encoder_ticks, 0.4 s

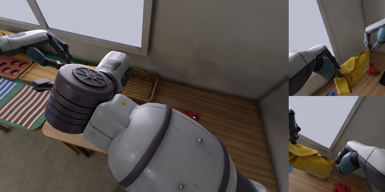R joints 118 38 -69 126 46 -90 75, 688 6 421, 33 12 -94, 93 12 34, 0, tips 19 49 154, 30 64 155, 5 59 153. L joints 103 76 -58 131 63 -48 57, 669 219 413, 34 -39 -85, -89 15 -42, 0, tips 20 -44 154, 30 -62 155, 6 -64 154. Torso joints 411. Base. Camera 441 -191 777, 54 22 -81, 46 -88 7
3390,2476,1260,3485,2572,1027,2899,0,19,49,154,30,64,155,5,59,153,3223,2914,1384,3536,2765,1496,2696,0,20,-44,154,30,-62,155,6,-64,154,411,0,0,2048

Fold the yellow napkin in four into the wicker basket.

3390,2477,1260,3486,2571,1028,2900,0,23,65,148,29,51,150,6,56,152,3212,2919,1384,3537,2765,1510,2716,0,23,-62,148,29,-52,151,7,-60,153,411,0,0,2048
